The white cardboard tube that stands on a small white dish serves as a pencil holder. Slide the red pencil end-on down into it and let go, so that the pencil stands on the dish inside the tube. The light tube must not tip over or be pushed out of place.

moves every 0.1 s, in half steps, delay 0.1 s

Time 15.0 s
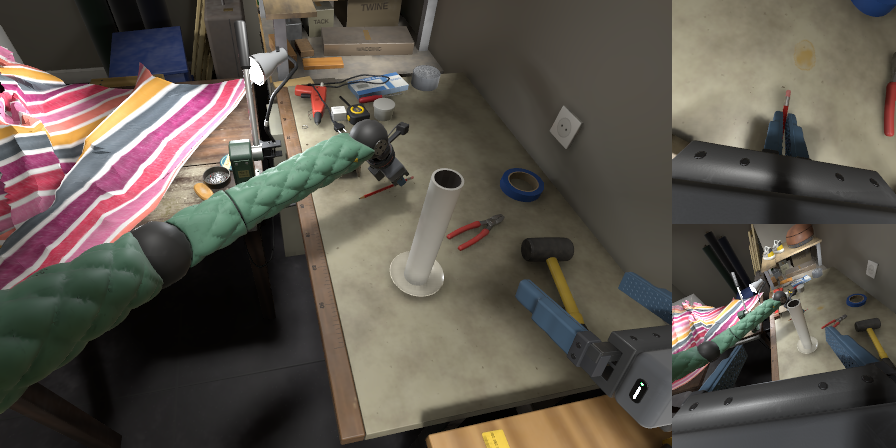C549 R559580302479537590598513517110e640578149 L549682446549583527548500412006e424638349

L499390487508502476500e477502502
L498386486510504472500e470504500
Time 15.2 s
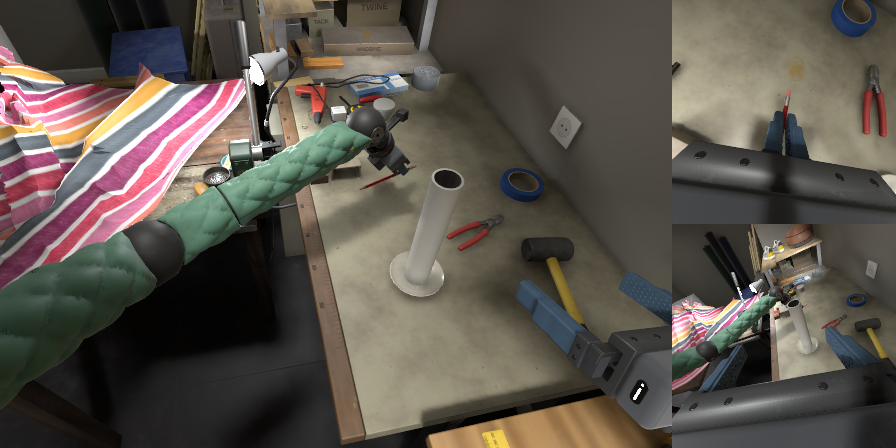C549 R559580302479537590598513517110e640578149 L549668445556578529547499412006e420638349

L497388484513506470500e473508497
R496498501 L500388482513506467500e475512493
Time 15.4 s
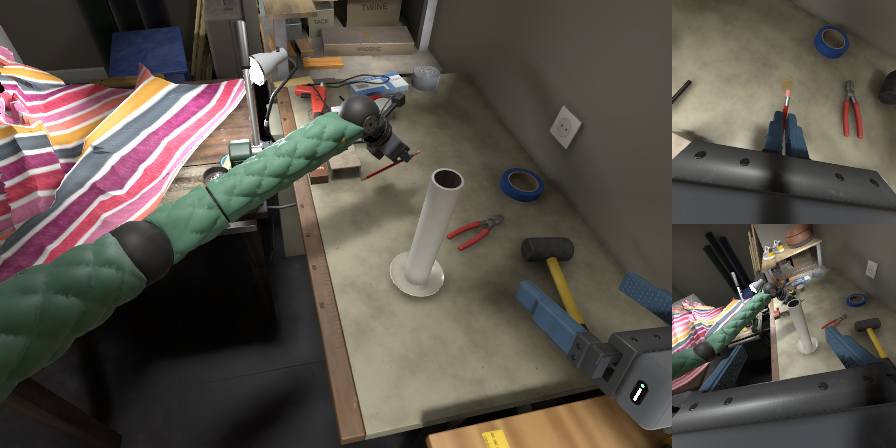C549 R559580301479537590598513517110e640578149 L548656443564571530545498411006e415638349

L498386477512504465500e479514492
L499388472512504465500e482516489
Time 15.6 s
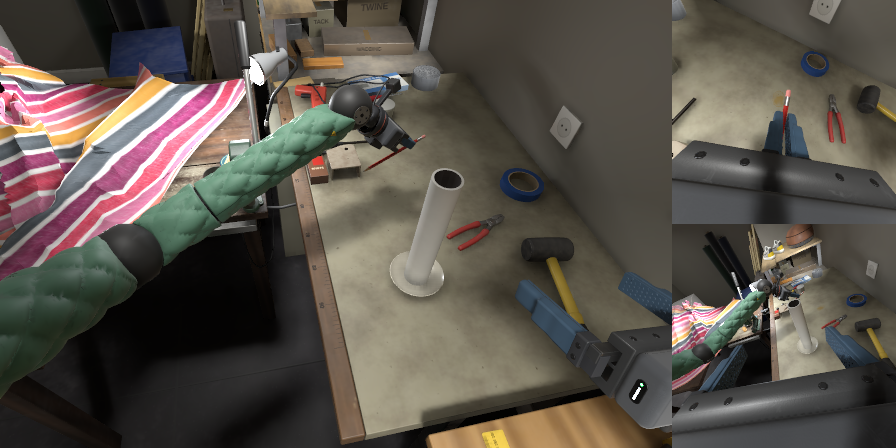C549 R559580302479537590598513517110e640578149 L548646441570563532543497410006e411640349

R497496500500500500481 L499386472513504467500e488514489
R496498514497500500500 L499390466513506467500
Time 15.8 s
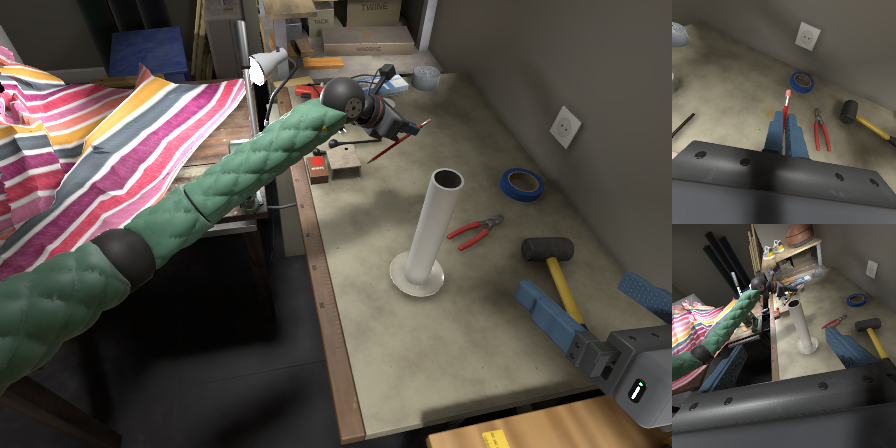C549 R559580302479537590598513517110e640578149 L549634438578552534542496409006e408642348

R494500532493500498470 L498388462513506464500
R493500549485500495500 L498392459515504463500
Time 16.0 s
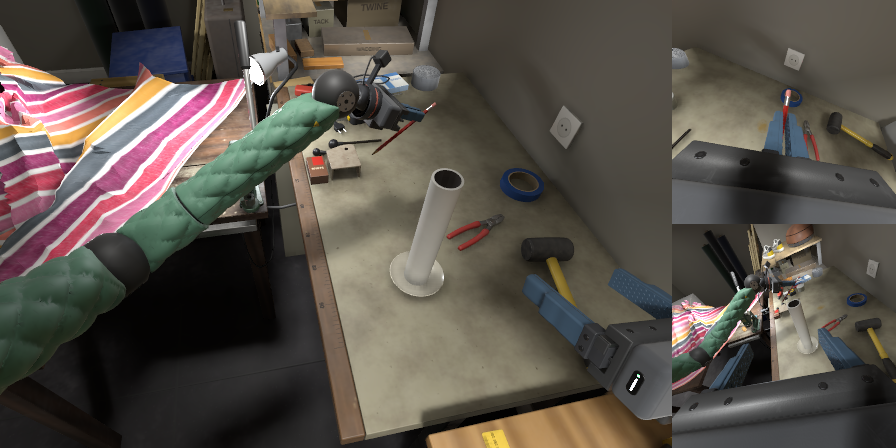C549 R559580303479538590598513517091e641579151 L548622435584541534539495408006e405643346

R494500559478498493481 L500398455515504463500
R492500569472498490500 L501402450513506464500
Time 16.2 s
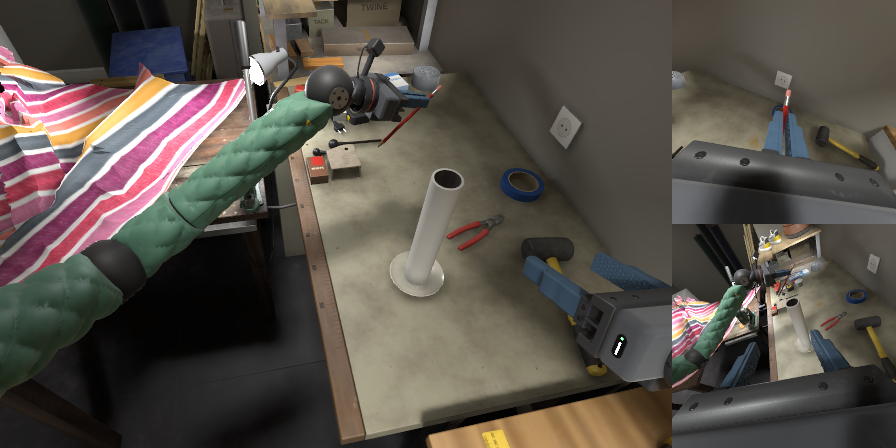C549 R559581310479545587598513517061e642578159 L548608429591524535537495407006e404645345

R492498575469498490480 L500406446513506464500
R491498577469498490500 L499412442515504465500
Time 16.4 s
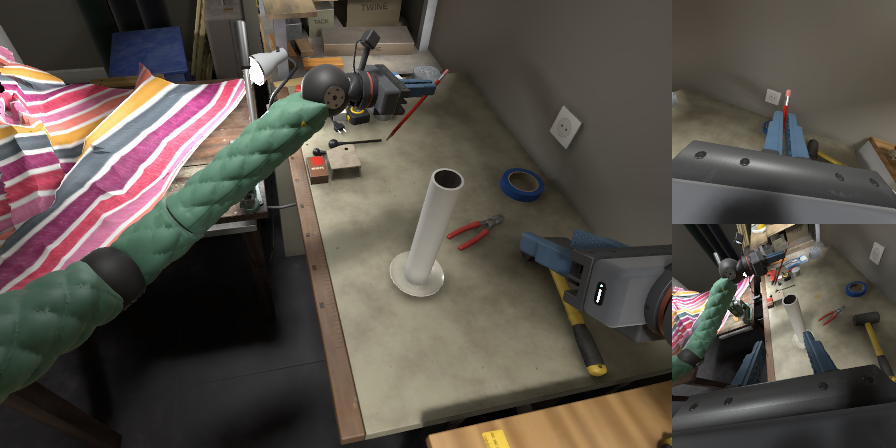C549 R558581318480555581598511516042e642576171 L549598424594510534534495406006e403648343

R491496577468500488500 L498418435515504465500
R492498572467500490500 L500424431515506463500
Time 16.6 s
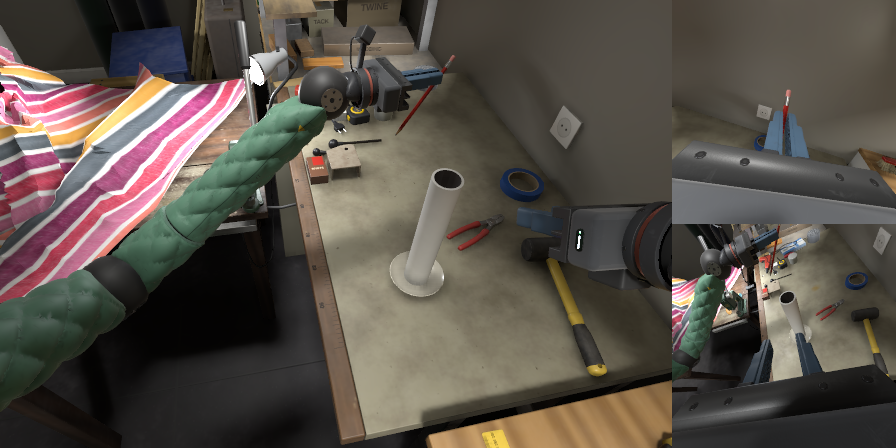C549 R558581327482565574598509516033e642573185 L549589417595497532532496405006e404651340

R492498569468498491500 L500434428515506463500
R495502563469498490500 L501442424513504464500
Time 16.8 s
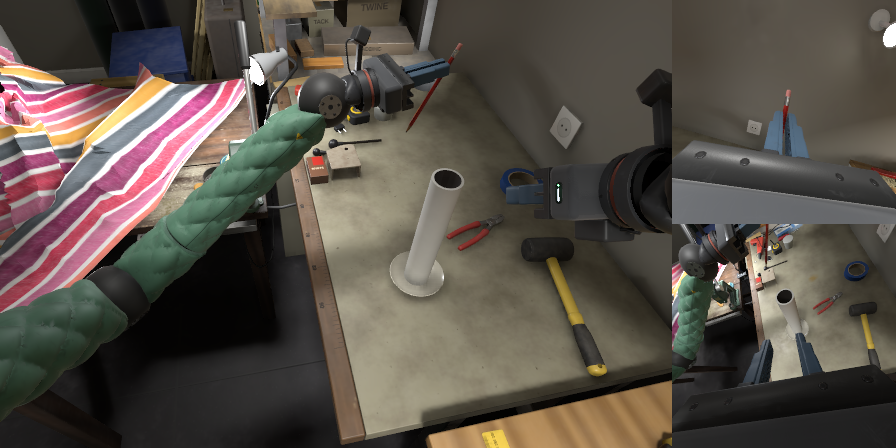C549 R558581335484575565599508515033e640569198 L549581410594482530530496405006e405654337

R496502555471500488500 L502452421512504465500
R498502540474500491500 L503462417513506467500e498514486
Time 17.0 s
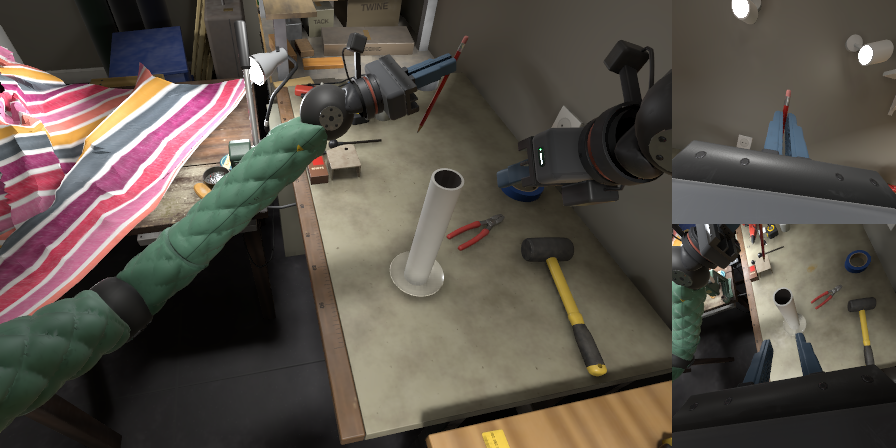C549 R557582342486582555599506515033e637565209 L549575402591469527528497404006e406658333

R497502524481500493500 L503474422513506470500e520528469
R499504517485500495500 L504480421511504474500e545548446
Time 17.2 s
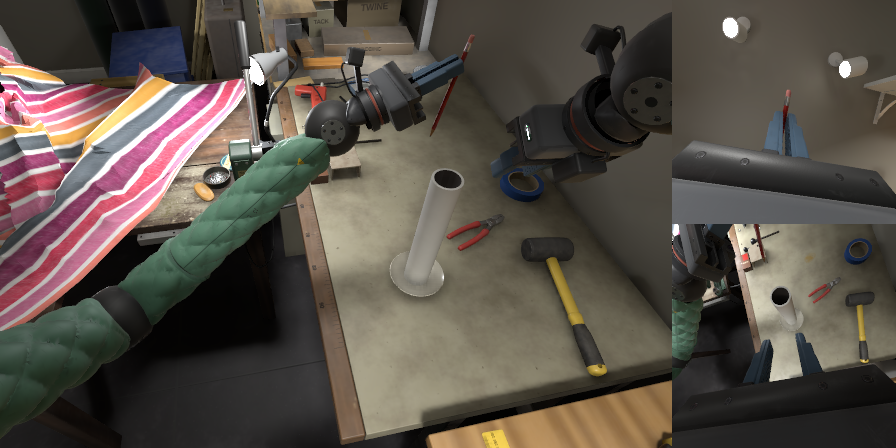C549 R557583346488587547599505515033e635562218 L549572394587457524525498403006e406661331

R501506516490500495500 L502486421508502482500e564560427
R498506513495500497500 L503492428505502488500e565558423
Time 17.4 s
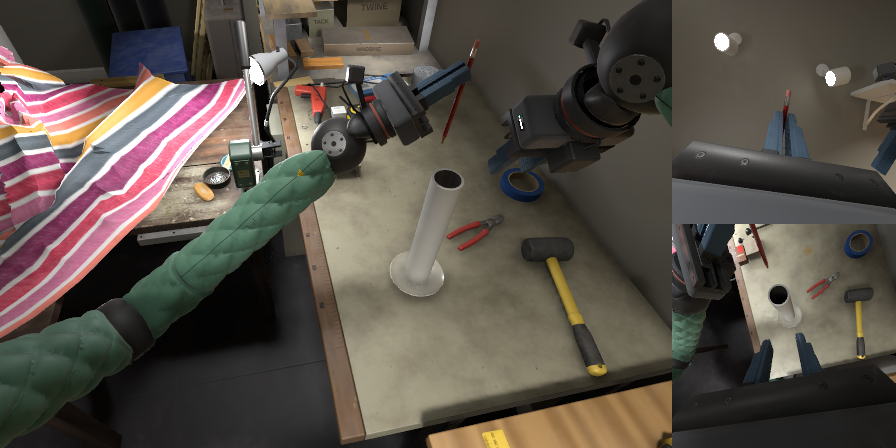C549 R557583348490590543599504515033e633560222 L549571386583449521524500403006e408665326

R498504504 L503496446503500492500e544536447
L500496467e527518470
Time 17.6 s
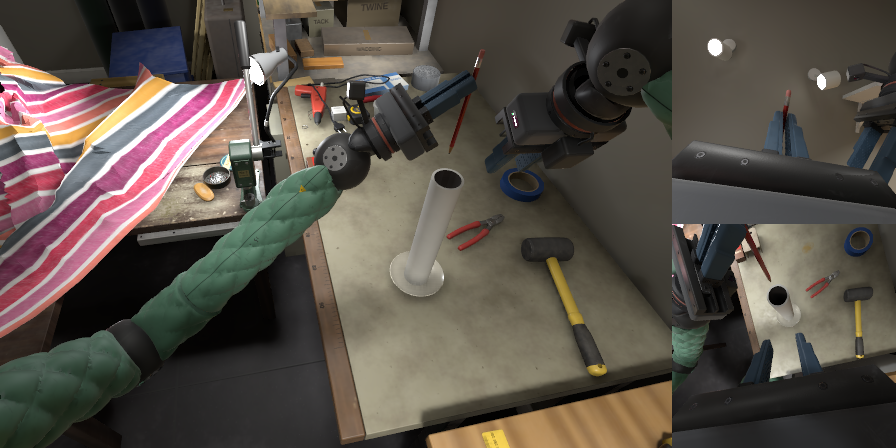C549 R557584350491591541599504515033e632560225 L550570379581445520524500403006e412670319

L500496482e521512484
R497498500 L498496491e520506490
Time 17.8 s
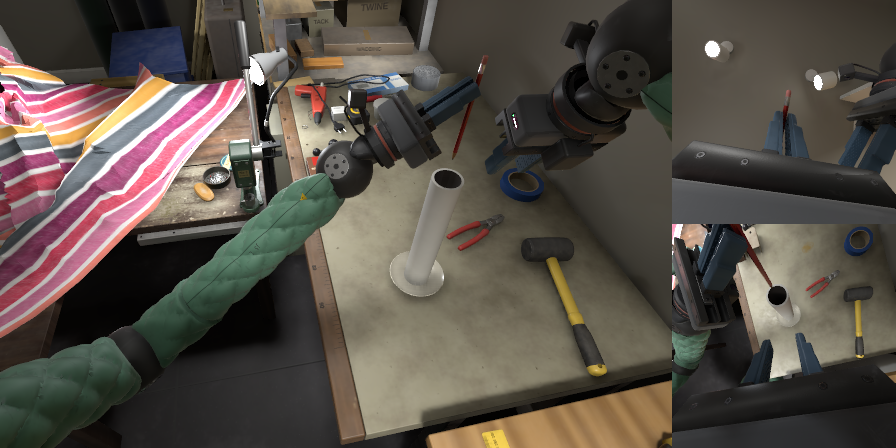C549 R557585349491591541599504515033e632560225 L550571376581444520524500403006e413672317

Le519506491
hold
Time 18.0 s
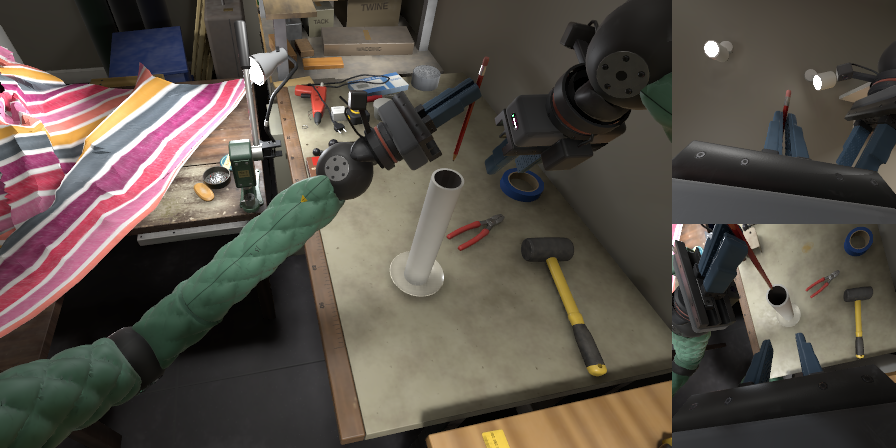C549 R557585350491591541599504515033e632560225 L550571376581444520524500403006e413672317

hold
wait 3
R495494497 L499494496
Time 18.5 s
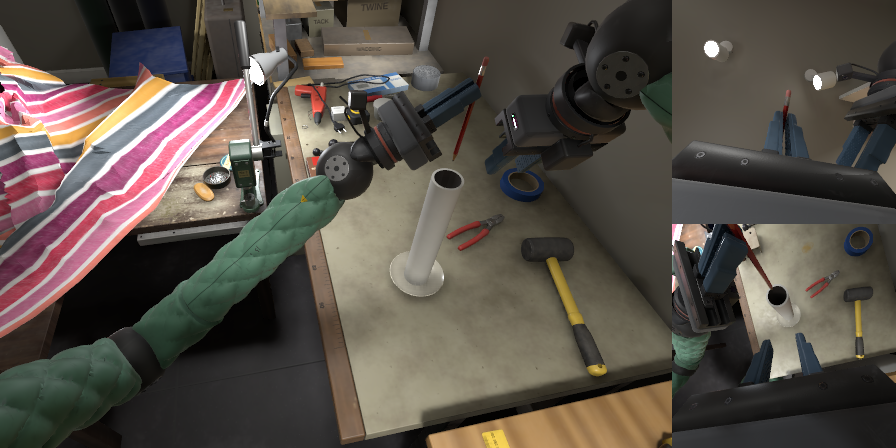C549 R557585350491591541599504515033e632560225 L550571376581445520524500403006e413672316

hold
hold
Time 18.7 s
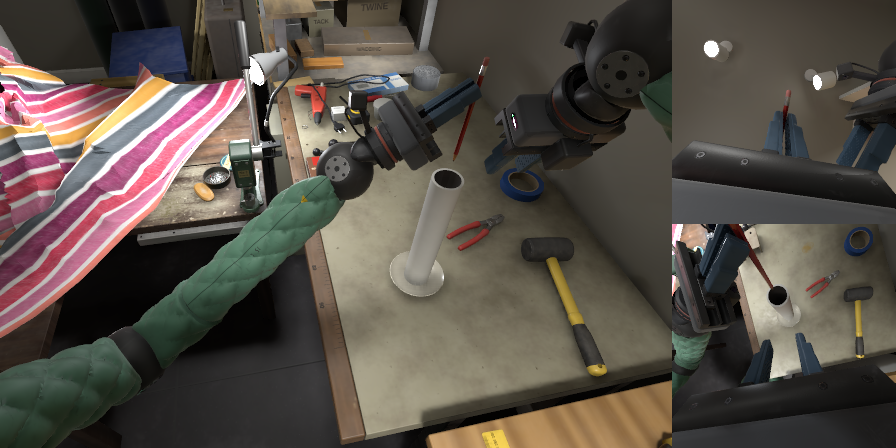C549 R557585349491591541599504515033e632560225 L550571375581445520524500403006e413672317

hold
R499496499 L499510499500500500505
